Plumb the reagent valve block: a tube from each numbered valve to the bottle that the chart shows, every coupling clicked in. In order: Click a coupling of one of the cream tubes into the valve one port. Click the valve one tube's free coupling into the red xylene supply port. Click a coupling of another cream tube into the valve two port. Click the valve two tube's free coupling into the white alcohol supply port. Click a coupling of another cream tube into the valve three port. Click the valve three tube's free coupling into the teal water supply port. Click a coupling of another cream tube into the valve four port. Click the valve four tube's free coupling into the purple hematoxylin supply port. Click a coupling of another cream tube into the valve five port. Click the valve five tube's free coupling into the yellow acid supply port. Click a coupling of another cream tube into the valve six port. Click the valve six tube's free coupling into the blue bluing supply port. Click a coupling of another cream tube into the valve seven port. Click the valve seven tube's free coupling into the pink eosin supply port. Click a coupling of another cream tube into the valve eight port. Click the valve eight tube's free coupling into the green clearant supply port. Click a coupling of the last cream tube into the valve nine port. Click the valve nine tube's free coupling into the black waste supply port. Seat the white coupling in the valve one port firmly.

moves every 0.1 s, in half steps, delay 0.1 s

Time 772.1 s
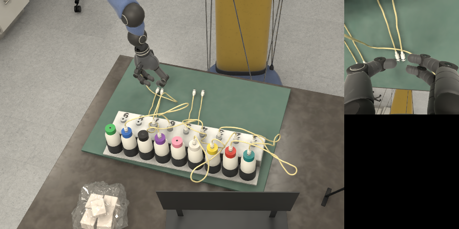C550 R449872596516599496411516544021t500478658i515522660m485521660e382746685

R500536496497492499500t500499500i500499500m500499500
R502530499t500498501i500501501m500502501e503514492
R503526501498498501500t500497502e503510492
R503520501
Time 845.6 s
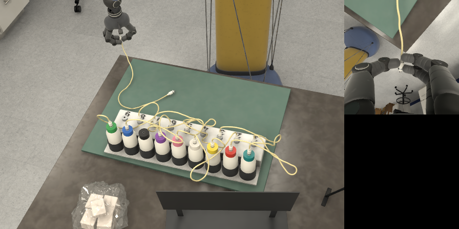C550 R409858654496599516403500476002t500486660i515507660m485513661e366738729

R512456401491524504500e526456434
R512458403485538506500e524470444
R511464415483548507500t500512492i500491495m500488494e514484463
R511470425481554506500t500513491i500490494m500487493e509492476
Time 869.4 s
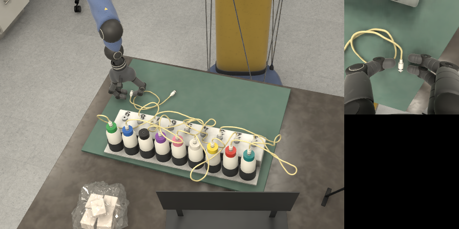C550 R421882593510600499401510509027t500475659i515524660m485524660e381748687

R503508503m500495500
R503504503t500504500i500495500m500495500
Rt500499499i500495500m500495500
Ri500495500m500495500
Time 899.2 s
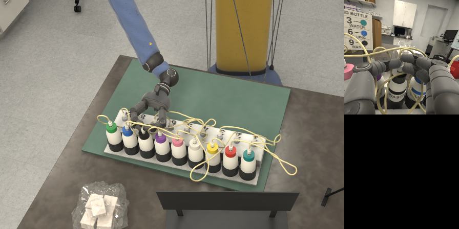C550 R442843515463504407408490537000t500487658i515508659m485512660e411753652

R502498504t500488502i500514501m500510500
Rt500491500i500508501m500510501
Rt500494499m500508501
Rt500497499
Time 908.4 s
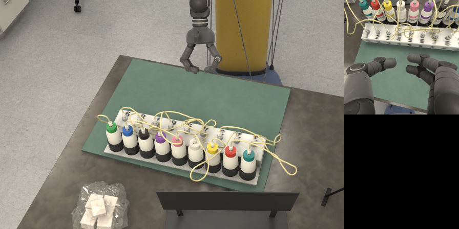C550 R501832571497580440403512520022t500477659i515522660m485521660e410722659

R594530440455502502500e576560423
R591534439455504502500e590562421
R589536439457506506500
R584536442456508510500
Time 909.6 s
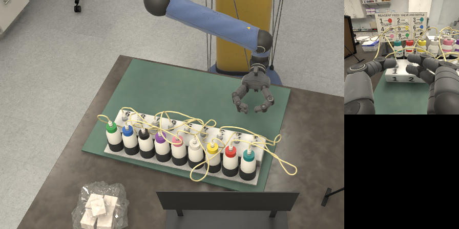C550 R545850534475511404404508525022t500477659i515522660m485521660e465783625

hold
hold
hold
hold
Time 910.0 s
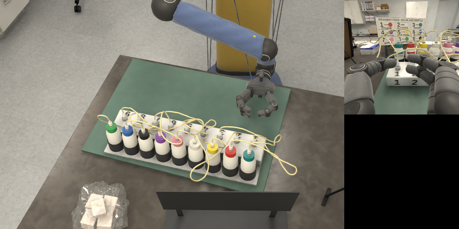C550 R547851532473504404404506528022t500477659i515522660m485521660e469786624

hold
R503500503
hold
hold
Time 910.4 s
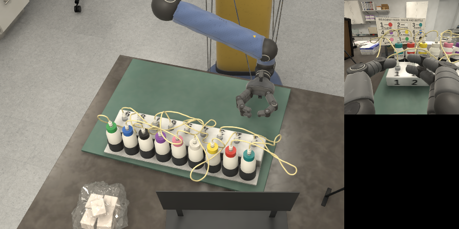C550 R547851532473504404404506527022t500477659i515522660m485521660e469786624

hold
R510520483497502503500
R517542460492504506500
R513540451493504505500
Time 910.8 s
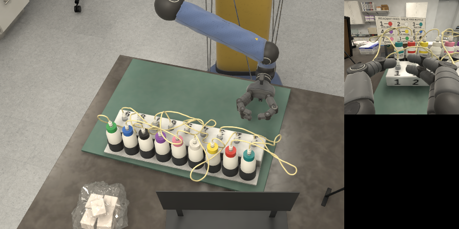C550 R548855529472502404404505528022t500477659i515522660m485521660e473786623

R501530452
R490516456
R487506460
R488500464
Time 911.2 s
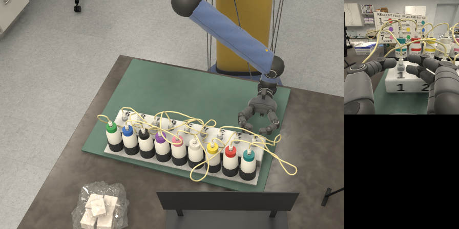C550 R547861518470499405405505530022t500477659i515522660m485521660e489779620

R494496470
R497496477
R497496484
hold
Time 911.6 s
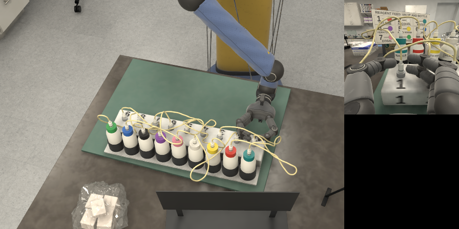C550 R545861511470499405405505530022t500477659i515522660m485521660e495773619

hold
hold
hold
hold
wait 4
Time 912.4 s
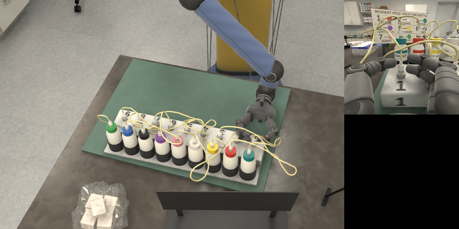C550 R545861511470500405405505530022t500477659i515522660m485521660e496771619

R499496503
R498494501t500505500i500495500m500496500
Rm500495500
R501496502t500505500i500495500m500495500
Rt500504500i500495500m500495500
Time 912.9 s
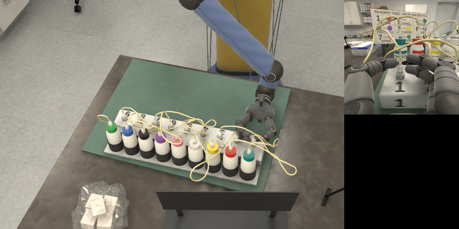C550 R544861511470500405405505530014t500481659i515518660m485518660e496771619

Ri500495500m500495500
Rt500498500i500495500m500495500
Rt500497499i500494499m500499499
R503498501i500494499m500500499
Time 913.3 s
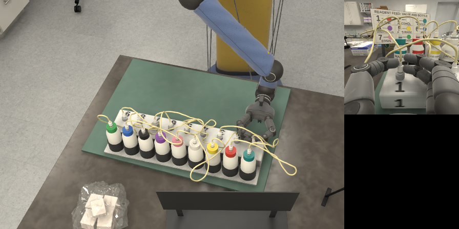C550 R544861511470500405405504530008t500482659i515512660m485513661e496771619

Ri500495500
Ri500495500
Ri500495500
Rt500504499i500499499m500498499
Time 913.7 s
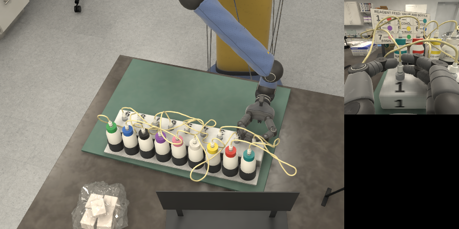C550 R544861510470500405405504530008t500480658i515507660m485514660e496771619

Rt500509496i500496496m500494497
Rt500514493i500492494m500490495
Rt500514493i500490495m500489495
R502500504i500491495m500489495
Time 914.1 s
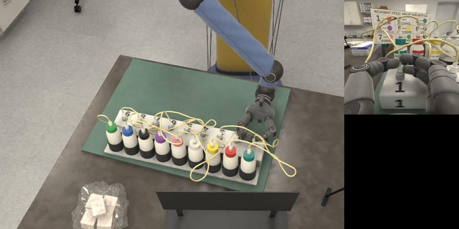C550 R544861510470500405405504530001t500485657i515504658m485513659e496771619

R502506504502500499500i500491495
R503510503504500498500t500512494i500490495m500488495
R503516503504500498500t500512493
R503518501504500498500t500513493m500488494
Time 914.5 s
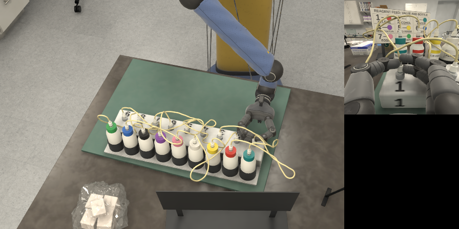C550 R544862511470502405405505530000t500485658i515504659m485513660e496770619

R501522502506500499500m500487494
hold
R501520502
R501510502498500501500
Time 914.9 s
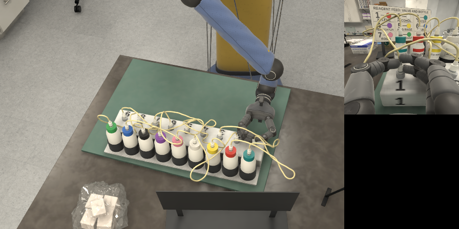C550 R544862511470504405405505530000t500485658i515503659m485513660e497769618

R501500502496500502500
R501498502t500508496i500497497m500492496
R501498502t500499499i500509499m500501498
Rt500492502i500517501m500508500
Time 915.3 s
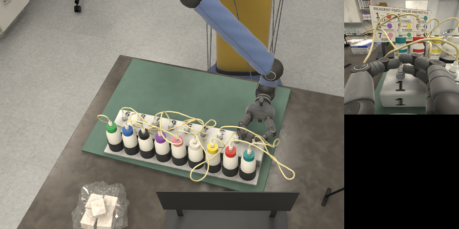C550 R544862510470503405405505530000t500485658i515504659m485513660e496769619

Rt500491502i500517501m500509500
Rt500492502m500508500
R502494504t500497500i500505500m500503500
Ri500501500
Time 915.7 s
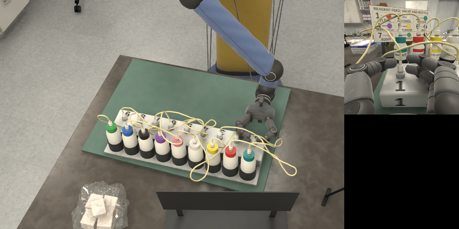C550 R544862510470503405405505530023t500476659i515522660m485522660e496770619

Rt500501499
Rt500501500
R503496503
hold
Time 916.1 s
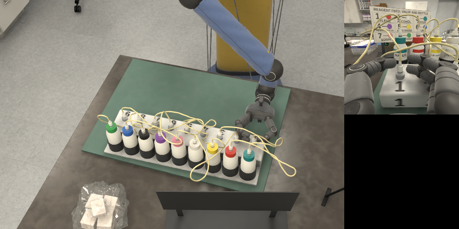C550 R544862510470503405405505530023t500477658i515522660m485522660e496770619

hold
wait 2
R507496521
R511496541
R512496558
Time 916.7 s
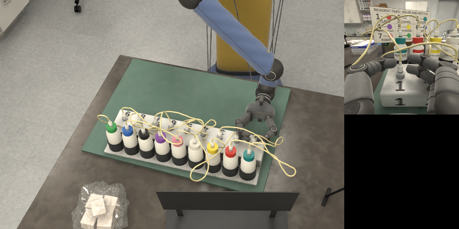C550 R545861512470503405405505530022t500477659i515522660m485522660e494770619

R511494570t500495500i500504500m500504500
R502492584t500487500i500513500m500513500
R487492595t500485507i500520513m500520513e397596534
R467490599502500499500t500484512i500517513m500517513e381582543
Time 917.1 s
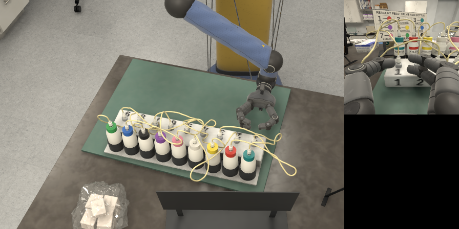C550 R546860527470504405405505530032t500472659i515526660m485526660e479785622

R454486599504500500500t500491510e384564548
R446484596508500499500e386554554
R438486593510500498500t500497503
R431486587512500497500t500499500
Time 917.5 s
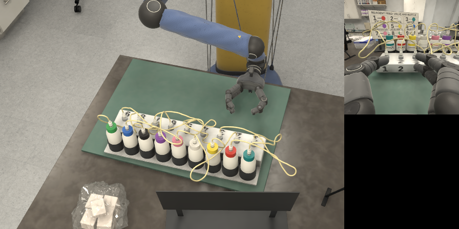C550 R536857548470510405405505530064t500457671i515543673m485543673e451803634

R427486582512500497500t500501499
R424486581509500496500t500500499
R423486579509500496500
R422488577510500498500
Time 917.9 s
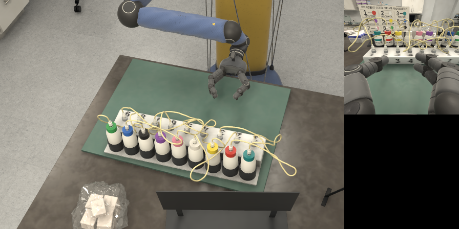C550 R520855566471520406405505530064t500457671i515543673m485543673e427814651

R420488576510500498500
R419488575510502498500e408494584
R418488573510502498500e409484587
R421488569509500496500e415476585
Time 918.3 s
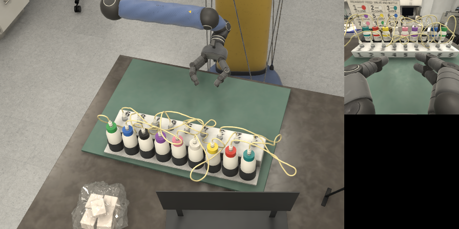C550 R500853584471530409405504531065t500456671i515543673m485543673e401816676

R428492564507500497500e429480583
R437492556506500499500e442480571
R448494547504500500500e453470558
R461494536e464466537
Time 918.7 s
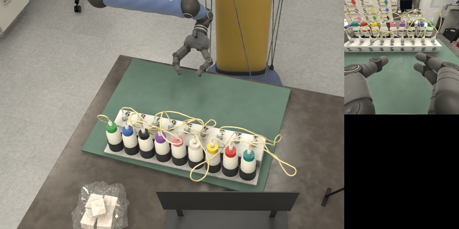C550 R485852596472535411405505531065t500456671i515543673m485543673e390813689

R470496526e475470524
R485496515e486480513
Re496490506
R503498503502502499500
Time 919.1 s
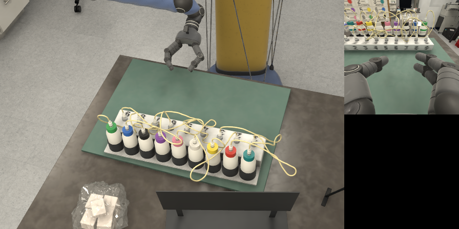C550 R478851602473536411405505531065t500456671i515543673m485543673e384808694

hold
hold
hold
hold
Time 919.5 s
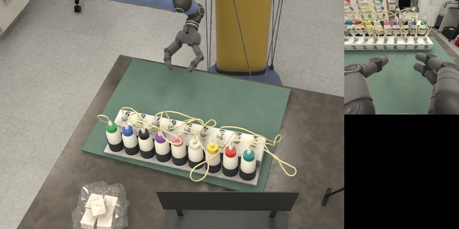C550 R478852602472537411405505532065t500456671i515543673m485543673e384809696

R504494500
R506494499
hold
hold
hold
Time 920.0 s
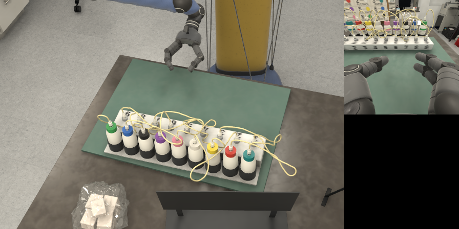C550 R478851602472537411405505532065t500456671i515543673m485543673e384809696

hold
hold
hold
hold
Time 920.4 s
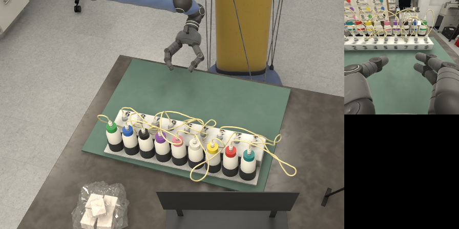C550 R478851602472537411405505532065t500456671i515543673m485543673e384809696

hold
hold
hold
hold
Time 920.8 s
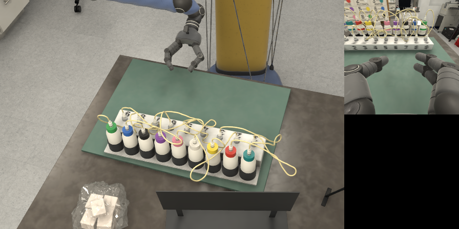C550 R478851602472537411405505532065t500456671i515543673m485543673e384809696

done
